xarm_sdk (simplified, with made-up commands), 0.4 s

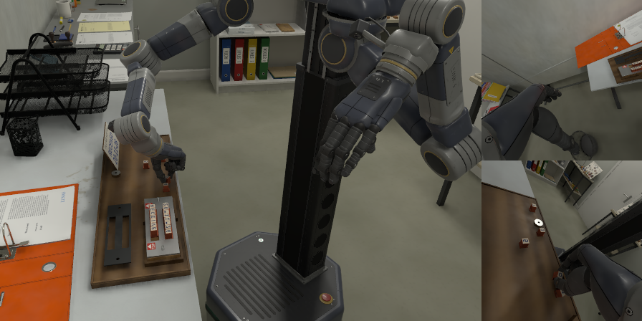R 364 -116 779, 0 0 -100, -95 -31 0, 2, tips 15 36 124, 16 61 125, 7 44 72, -10 40 64, -22 39 57. L 322 429 1111, 0 0 -100, -100 0 0, 96, tips 15 12 123, 21 -106 124, 4 -106 125, -13 -107 122, -28 -104 102. Base. Camera 810 773 1461, -53 -66 -54, -79 61 4
right.set_servo_cartesian([364.4, -115.8, 778.6, -179.9, 0.0, -71.6])
right.set_gripper_position(13)
right.move_thumb(15.4, 35.6, 124.4)
right.move_index(15.7, 60.6, 125.3)
right.move_middle(6.7, 43.6, 71.8)
right.move_ring(-10.2, 40.0, 63.6)
right.move_little(-21.5, 39.1, 57.2)
left.set_servo_cartesian([321.8, 429.4, 1111.1, 179.9, -0.2, -90.0])
left.set_gripper_position(850)
left.move_thumb(15.0, 12.0, 123.1)
left.move_index(21.1, -105.7, 124.2)
left.move_middle(4.0, -106.2, 125.3)
left.move_ring(-12.5, -106.9, 121.5)
left.move_little(-28.1, -104.4, 102.2)
base.move(0.0, 0.0, 0.0)

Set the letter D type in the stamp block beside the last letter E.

right.set_servo_cartesian([367.8, -111.0, 826.2, -179.6, 0.3, -77.0])
right.set_gripper_position(4)
right.move_thumb(15.9, 40.5, 123.1)
right.move_index(16.5, 54.9, 124.2)
right.move_middle(6.7, 43.6, 68.8)
right.move_ring(-10.2, 40.0, 60.6)
right.move_little(-20.5, 40.1, 55.2)
left.set_servo_cartesian([321.7, 429.4, 1111.2, 179.8, -0.2, -90.0])
